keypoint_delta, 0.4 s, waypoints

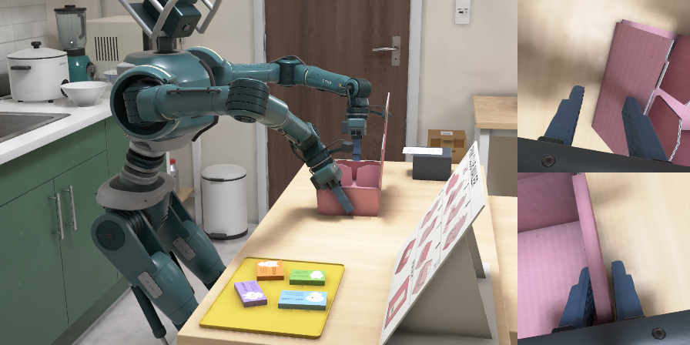R 215 584 1742, 52 83 -19, -20 -9 -97, 18. L 276 546 2058, -3 97 -22, -20 -22 -95, 40. Base. Camera 609, -1 27 96, 100 2 0

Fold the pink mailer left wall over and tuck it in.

R499520501506496494504495495 L497528473498504500505501533 B500499500
